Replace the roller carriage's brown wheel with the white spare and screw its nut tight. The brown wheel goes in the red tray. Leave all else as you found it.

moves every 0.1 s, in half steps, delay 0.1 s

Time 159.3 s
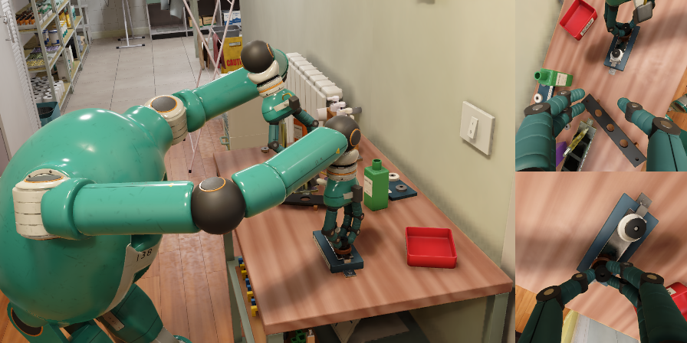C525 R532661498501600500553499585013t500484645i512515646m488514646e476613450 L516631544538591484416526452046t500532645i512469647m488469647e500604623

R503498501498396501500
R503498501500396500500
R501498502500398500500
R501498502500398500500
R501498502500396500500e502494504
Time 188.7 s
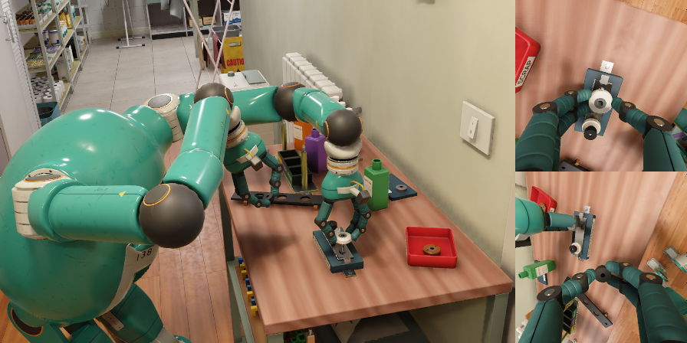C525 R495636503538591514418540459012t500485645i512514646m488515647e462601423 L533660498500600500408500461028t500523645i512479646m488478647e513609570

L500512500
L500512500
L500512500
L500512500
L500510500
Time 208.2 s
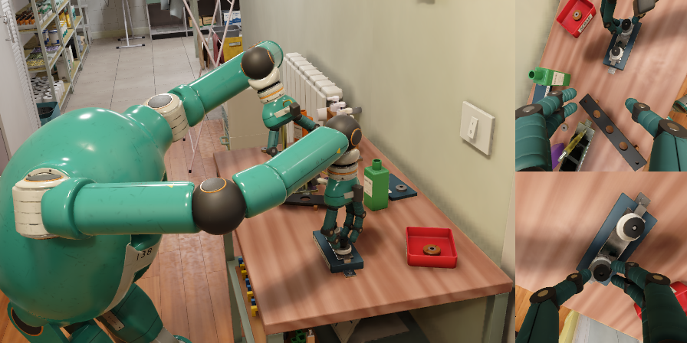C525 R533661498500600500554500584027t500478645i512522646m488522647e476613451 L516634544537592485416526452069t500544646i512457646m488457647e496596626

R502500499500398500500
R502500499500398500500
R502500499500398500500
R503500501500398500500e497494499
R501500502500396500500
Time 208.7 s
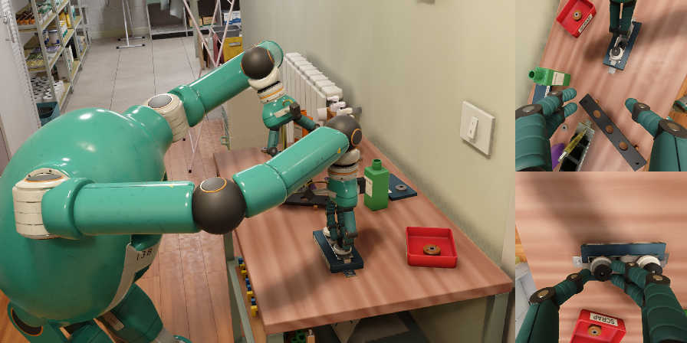C525 R533661498500600501461499592027t500478645i512522646m488522647e476613451 L516634544537592485416526452069t500544646i512457646m488457647e496596626

R500498500499396498500
R501500502500398500500
R503500501498398501500
R501500502500398500500
R498500501500398500500e499494498
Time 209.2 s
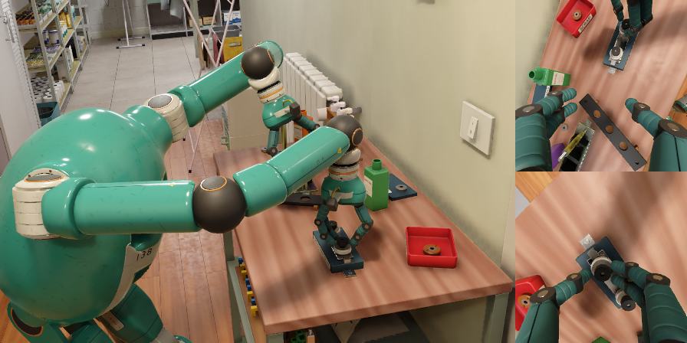C525 R533661498500600500402500520027t500478645i512522646m488522647e476613452 L516634544537592485416526452069t500544646i512457646m488457647e496596626

R500500500500402500500t500503500i500497500m500496500
R501500502499414498500t500504500i500496500m500495500
R499502503500432500500m500495500
R500500500500462500500t500504500i500496500m500495500
R500498500500486500500t500504500i500496500m500495500
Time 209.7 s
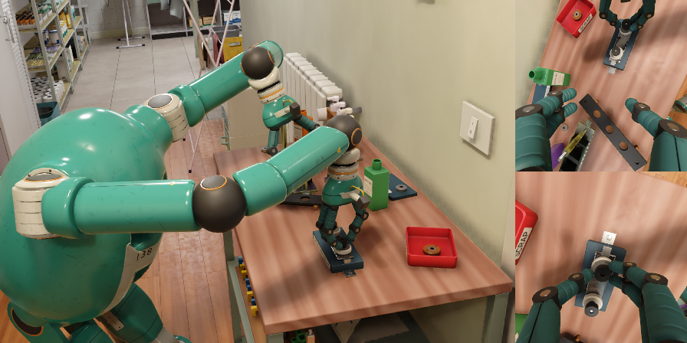C525 R533662499500600500416500446020t500481645i512518646m488517647e476613452 L516634544537592485416526452069t500544646i512457646m488457647e496596626

Ri500496501m500500499
R502500499t500499500i500496500m500501499
R502500499500506500500t500506498i500496498m500494498
R500500500500528500500t500512495i500492496m500488496
R500500500500554500500t500513495i500491496m500487496
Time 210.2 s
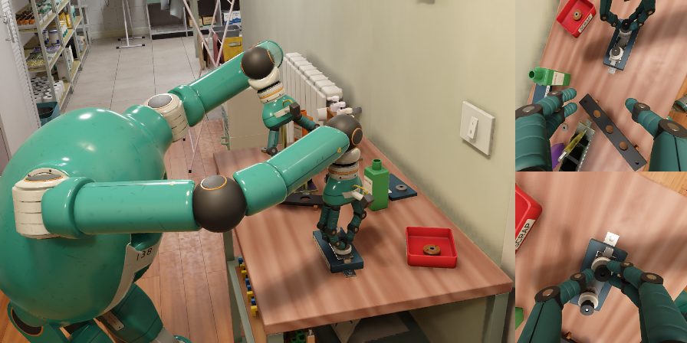C525 R533661498500600500415500447015t500483645i512515647m488516646e476613452 L515634544537592485416526452069t500544646i512457646m488457647e496596626

R502500499500578500500e500494500
R499500498500594500500i500491497
R499498498500602500500
R500500500500602500500t500513494i500490496m500488496
R500500500500602500500t500515493i500489496m500487495
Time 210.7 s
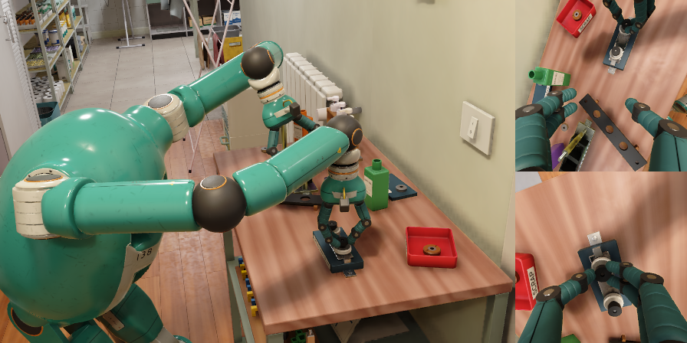C525 R533662498500600500403500525013t500484645i512514646m488515646e476613452 L516634544537592485416526452069t500544646i512457646m488457647e496596626

R500500500500604500500t500514494i500490496e496496495
R500500500500604500500t500512495i500492497m500489496
R500500500500602500500t500513495i500490497m500488496
R500500500502602499500t500515494i500489496m500487495
R500500500500602500500t500517492i500487495m500485494
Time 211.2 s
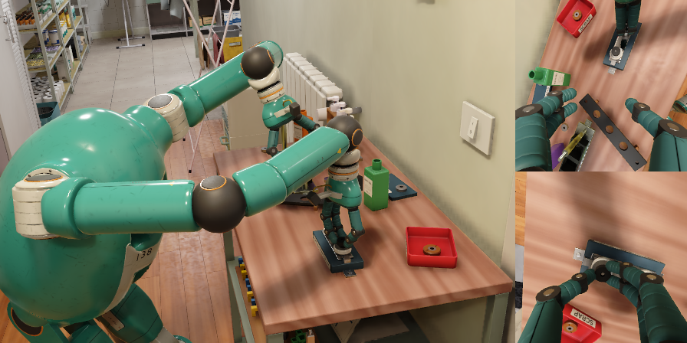C525 R533662498500600500466500594013t500484645i512514646m488514646e476613451 L515634544537591485416526452069t500544646i512457646m488457647e496596626

R500500500500602500500i500488495e499496498
R500500500500602500500
R500500500500604500500
R501500502500602500500
R501500502499602498500e500496500
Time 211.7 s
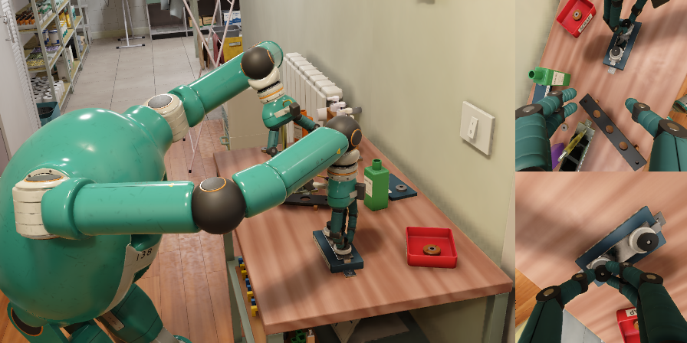C525 R532662498500600500558500581012t500485645i512514646m488514646e476614451 L515634544537592485416526452069t500544646i512457646m488457647e496596626

R501500502500604500500
R501500502500604500500
R501500502500602500500
R501500502500602500500e497496499
R503500501500602500500
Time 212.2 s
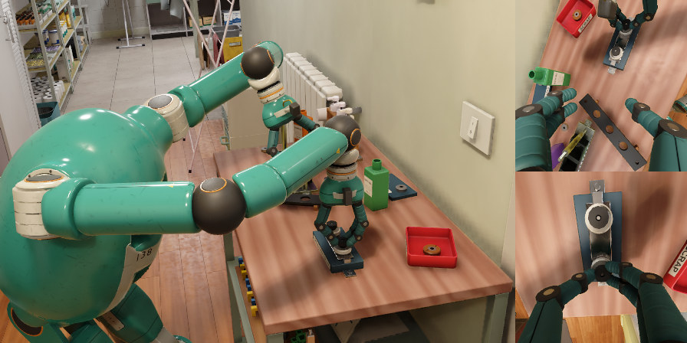C525 R532662498500600500600501498012t500484645i512514646m488514646e476613451 L515634544537592485416526452069t500544646i512457646m488457647e496596626

R503500501499602498500
R503500501501604497500
R503500501502602499500
R503500501500602500500e498496501
R503500501500602500500
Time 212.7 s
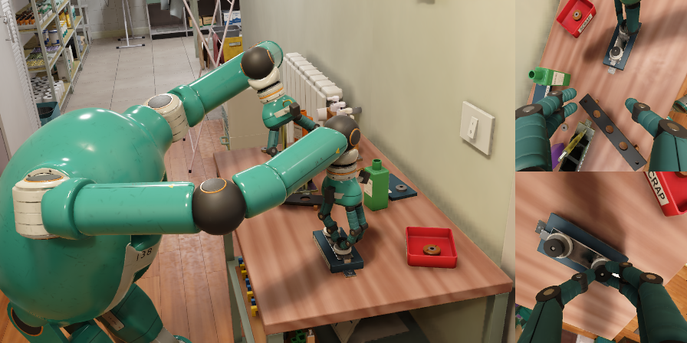C525 R532662499500600500555500417012t500485645i512514646m488514646e476613451 L515634544537592485416526452069t500544646i512457646m488457647e496596626

R502500499500602500500
R502500499500602500500
R502500499500600500500e501498502
R502500499500588500500
R502500499500568500500t500513494i500492497m500489495
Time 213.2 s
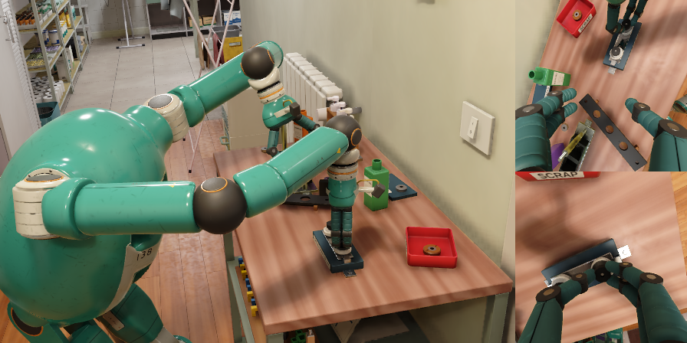C525 R533662499500600500464500407012t500485645i512514646m488514646e476613452 L515634544537592485416526452069t500544646i512457646m488457647e496596626

R502500499500540500500t500504498i500497499m500496498
Rt500499500i500501500m500501500
R500500500t500498500i500502500m500502500
Rt500497500i500503500m500503500
Rt500496500i500504500m500504500
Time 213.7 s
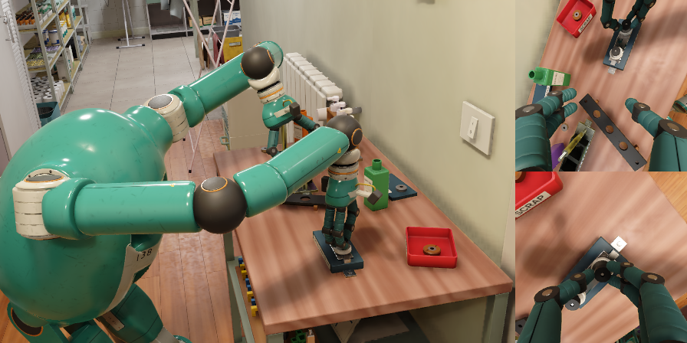C525 R533662499500600500443500418018t500482645i512517646m488517646e476614452 L516634544537592485416526452069t500544646i512457646m488457647e496596626

Rt500495500i500506500m500506500
hold
R500500500500496500500m500503500
R500500500500474500500
R500500500500446500500t500500501
R498500501500420500500e498496496
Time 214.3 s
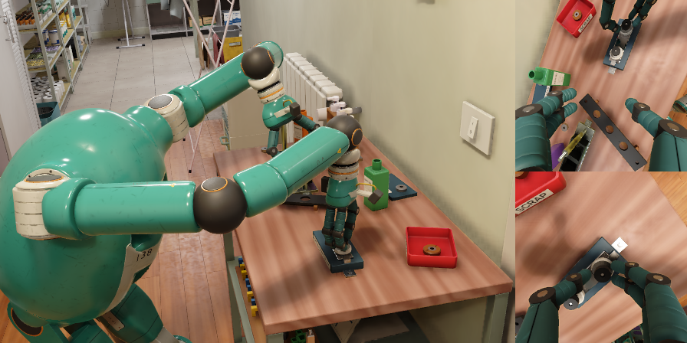C525 R533662499500600500455500411028t500477645i512522646m488522646e476614452 L516634544537592485416526452069t500544646i512457646m488457647e496596626

R498500501500404500500
R500500500500398500500
R498502501500394500500
R497502499500396500500e497496495
R499500498500396500500
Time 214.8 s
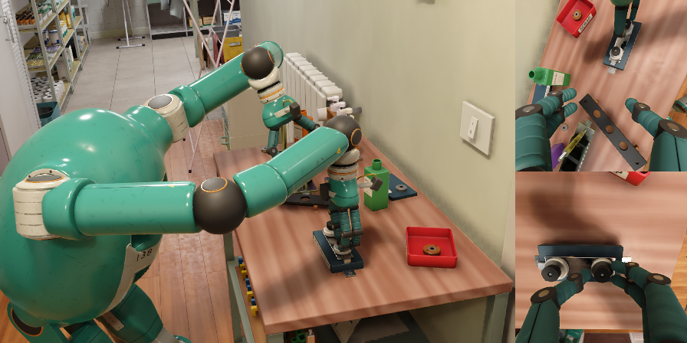C525 R533662499500600500544500410028t500477646i512522646m488522646e476613451 L516634544537592485416526452069t500544646i512457646m488457647e496596626

R500498500500396500500
R500502500500396500500
R499500498500394500500
R499500498498394501500e500496500
R499500498498396501500
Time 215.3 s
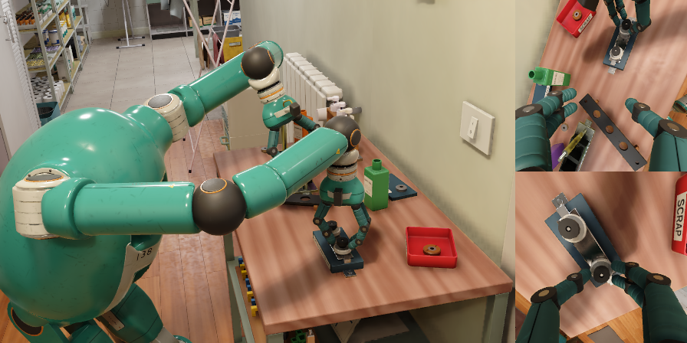C525 R532662498500600500599500487028t500477646i512522646m488522646e476613451 L516634544537592485416526452069t500544646i512457646m488457647e496596626

R501500497500396500500
R502498499500394500500
R500500500500396500500e500496500
R500502500500396500500
R502500499500394500500
